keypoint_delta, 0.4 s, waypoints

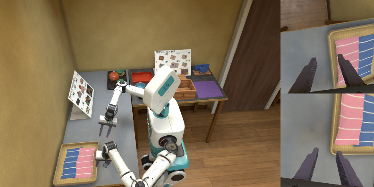R -275 1281 1001, -30 94 -16, -95 -31 -4, 46. L -257 1281 747, -32 94 11, -94 -30 -13, 54. Base. Camera 2227, 0 65 76, 100 0 0

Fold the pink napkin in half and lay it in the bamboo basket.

R534442517593508507482511497 L534443503488512499587504506 B500500500
